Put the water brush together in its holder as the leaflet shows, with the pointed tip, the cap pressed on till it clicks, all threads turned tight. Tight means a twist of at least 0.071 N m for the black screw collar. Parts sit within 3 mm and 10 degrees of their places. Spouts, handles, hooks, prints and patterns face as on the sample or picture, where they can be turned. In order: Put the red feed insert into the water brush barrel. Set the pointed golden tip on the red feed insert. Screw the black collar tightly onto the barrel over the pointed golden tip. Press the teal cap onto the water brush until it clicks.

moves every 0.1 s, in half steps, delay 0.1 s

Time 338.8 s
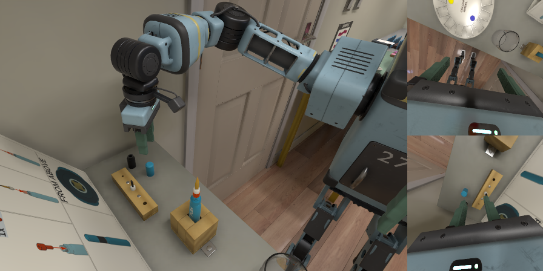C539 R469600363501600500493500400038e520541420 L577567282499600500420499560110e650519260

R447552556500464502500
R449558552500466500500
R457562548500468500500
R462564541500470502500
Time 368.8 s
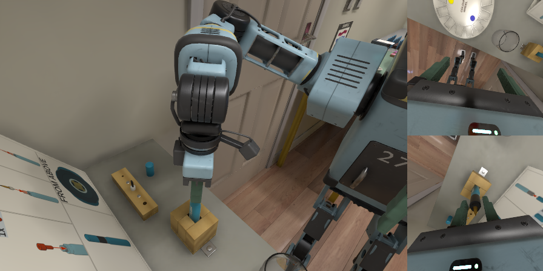C539 R504597326500600500514500401035e516537402 L576567282499600500420499560110e650519260

R500500500498402500500e495516503
R500500500500410500500
R500500500500432500500
R500498500500466500500
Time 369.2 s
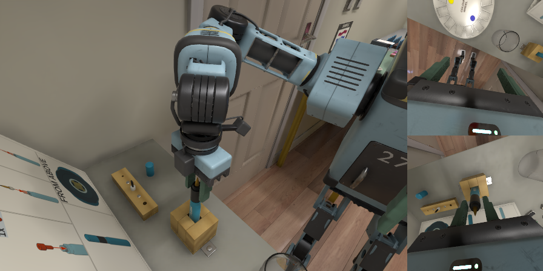C539 R504597326500600500575500434035e516539402 L576567282499600500420499560110e650519260

hold
hold
R500500500500500500497
hold
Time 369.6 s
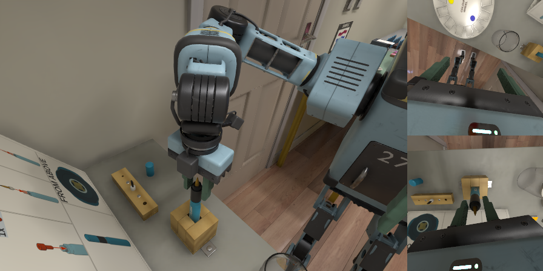C539 R504597326500600500581500441033e516539402 L577567282499600500420499560110e650519260

R500500500500500500497
hold
R500500500500502500497
hold
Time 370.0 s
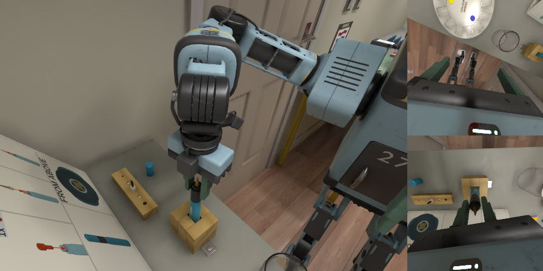C539 R504597326500600500581500441026e516539402 L577567282499600500420499560110e650519260

R500500500500500500497
hold
R500500500500500500497
hold
R500500500500504500500
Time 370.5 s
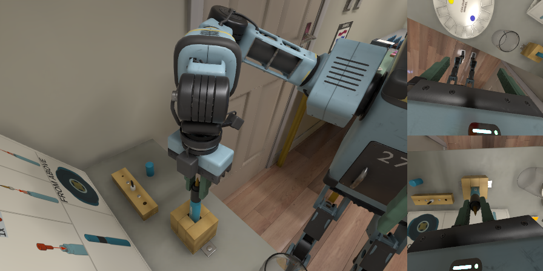C539 R504597326500600500580500440023e516539402 L577567282499600500420499560110e650519260

R500500500500532500496
R500502500500566500508
R500502500500588500500
R500502500500598500500
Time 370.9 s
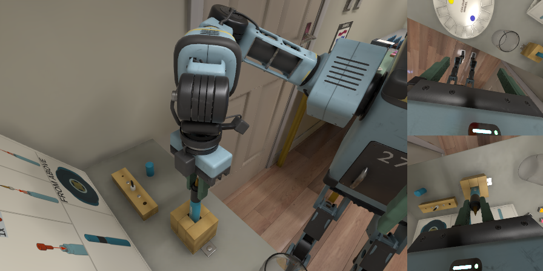C539 R504597326500600500556500417023e516537402 L577567282499600500420499560110e650519260

R500502500502602500500
R500504500502604500500e501496496
R500504500502604500500
R500504500502604500500
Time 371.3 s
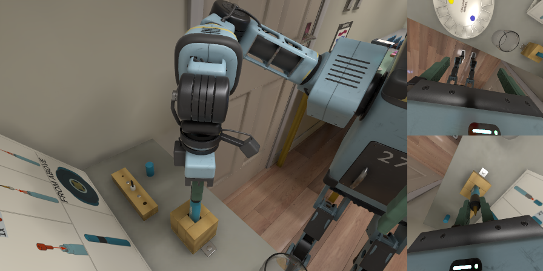C539 R504597326500600499481499402023e517536402 L577567282499600500420499560110e650519260

R500504502502606500500
R500504502502604498500
R500504502502604498500e501494494
R500504502502604498500
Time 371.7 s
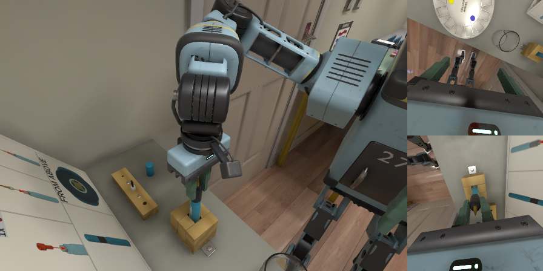C539 R504597326500600499417499445023e518533402 L577567282499600500420499560110e650519260

R500504502502604498500
R502504502502606498500
R502504502502606498500
R502504502503604497500
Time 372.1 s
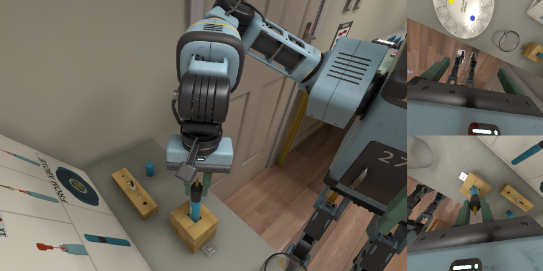C539 R503597326499600499402499521023e519530401 L577567282499600500420499560110e650519260

R502504500503604497500
R502504500502604498500e504490493
R502504502500604498500
R502504502500604498500
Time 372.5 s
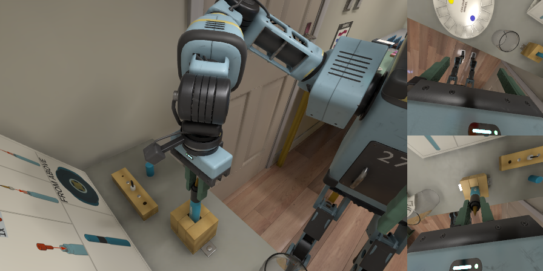C539 R503597326499600500447500585023e520527400 L577567282499600500420499560110e650519260

R502504500502606498500
R502504500502606498500
R502504500500604498500
R502504500500604498500
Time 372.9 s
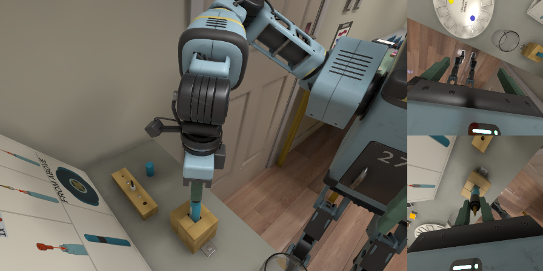C539 R503597326499600500524500597023e522523398 L577567282499600500420499560110e650519260

R502504500500604498500
R502504500500604500500
R500504502502598500508
R500504502502584498500
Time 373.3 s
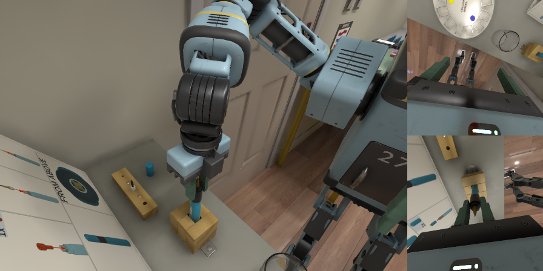C539 R504598326499600499585501553024e525518396 L577567282499600500420499560110e650519260

R500502502502524498500
R500502500500460498500
R500502502500456500500
R500502500500480500500
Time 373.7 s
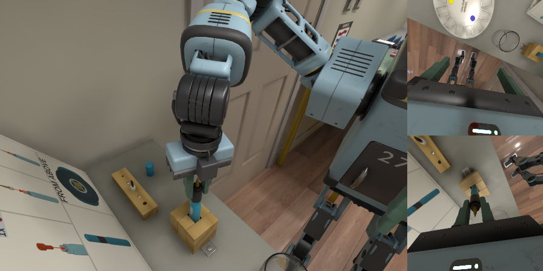C539 R504598326500600500587500548024e525518396 L577567282499600500420499560110e650519260

hold
R500502500
hold
hold
hold
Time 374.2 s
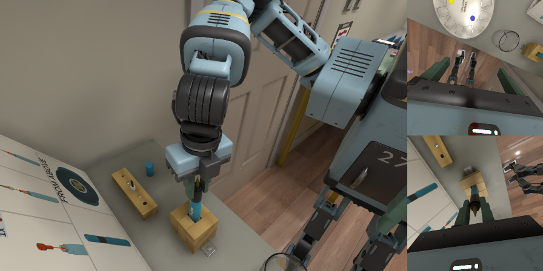C539 R504598326500600500585500552024e525518396 L577567282499600500420499560110e650519260

hold
hold
R500502500500500500514
hold
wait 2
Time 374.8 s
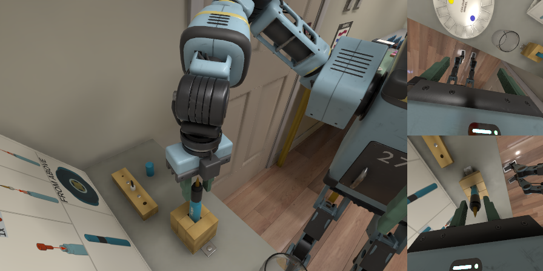C539 R504598326500600500585500552038e524519396 L576567282499600500420499560110e650519260

R500492500
R500478500500496500500
R500456500500490500500
R500436498500480500500
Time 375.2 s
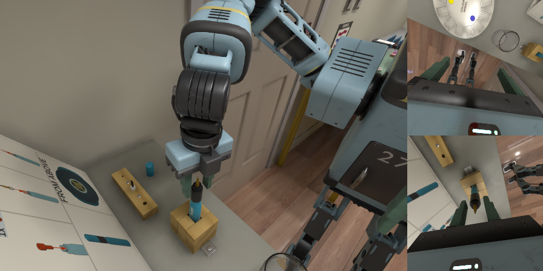C539 R504593327500600500583500555038e525517397 L576567282499600500420499560110e650519260

R489440514500474500500
R468466542500470500500
R451496563500468500500
R446518568500466500500
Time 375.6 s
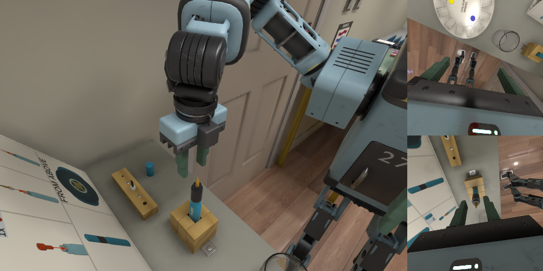C539 R498585334500600499569501572038e525519406 L577567282499600500420499560110e651519260

R448530568502464500500
R450536567502462500500
R451542565500462500500
R451546563500464500500
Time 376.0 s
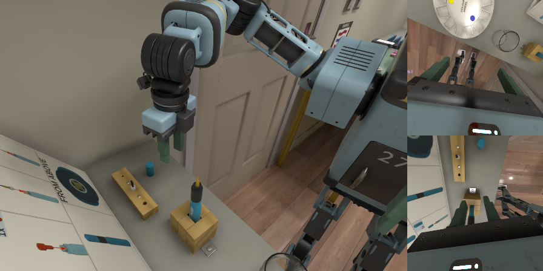C539 R486593349500600500546500589038e523530417 L577567282499600500420499560110e651519260

R454550561500464500500
R456554558500462500500
R457558554500464502500
R460564551502466502500
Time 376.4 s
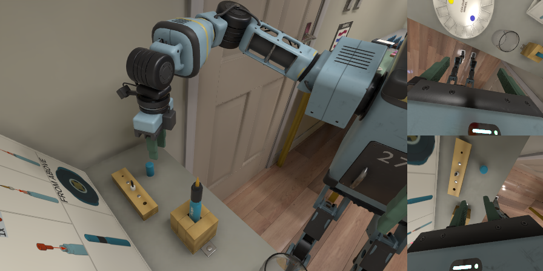C539 R476604362500600499520501598038e522542424 L576567282499600500420499560110e650519260

R465568548502468500500
R471568539500470500500
R479560528500474500500
R488546516500482500500
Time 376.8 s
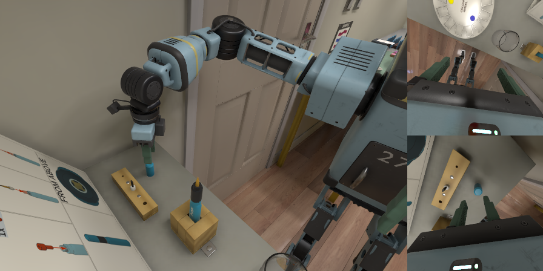C539 R470619371500600500497500600038e521550427 L576567282499600500420499560110e650519260

R494526507500490502500
R500510502
R500502500
R500500500500500500500
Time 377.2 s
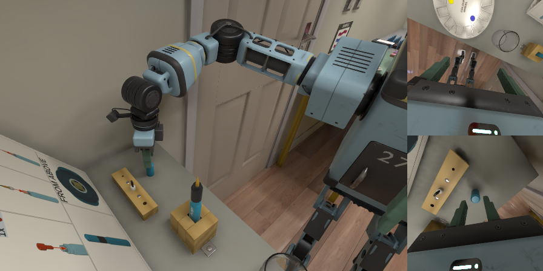C539 R469623372500600500492500600038e521551427 L577567282499600500420499560110e650519260

hold
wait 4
R500518500
R500536500
R500542500
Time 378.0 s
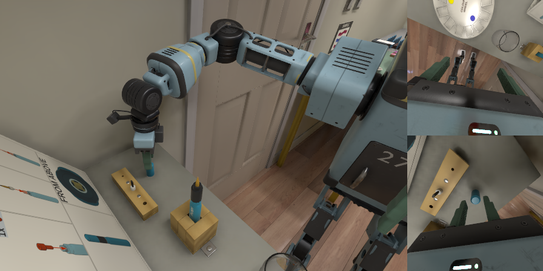C539 R469627372500600500492500600038e520551426 L577567282499600500420499560110e650519260

R500538500
R500524500
hold
hold
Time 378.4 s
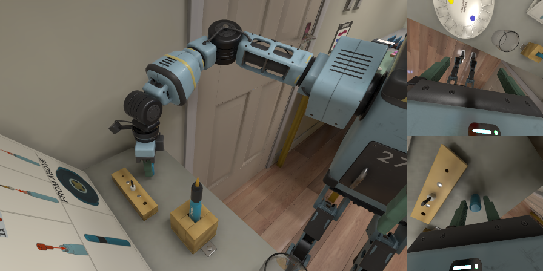C539 R469632372500600500492500600038e519552425 L577567282499600500420499560110e650519260

hold
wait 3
R500500500500500500481
hold
hold
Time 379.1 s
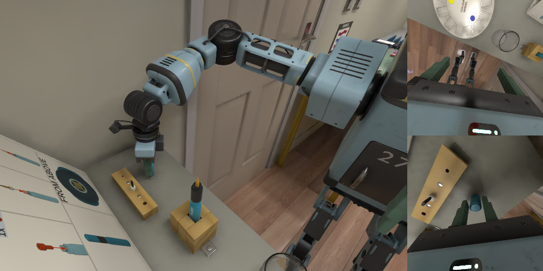C539 R469632372500600500492500600023e520552425 L577567282499600500420499560110e650519260

hold
R500490500
R500470500500500500494
R502446498
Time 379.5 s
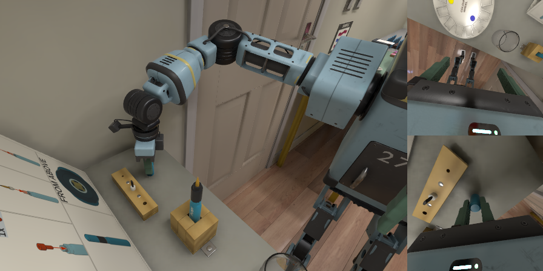C539 R469629372500600500492500600023e520552426 L576567282499600500420499560110e650519260

R503424495
R509408488
R515400479
R523400468
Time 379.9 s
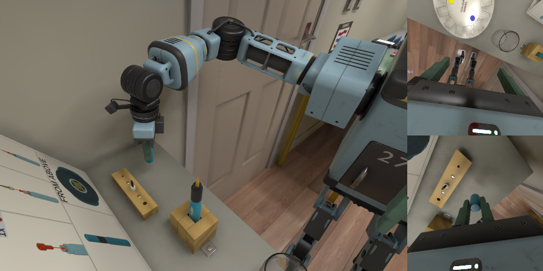C539 R471610369499600499492500600023e522547427 L576567282499600500420499560110e650519260

R530406459
R536412451
R541418444
R546426439
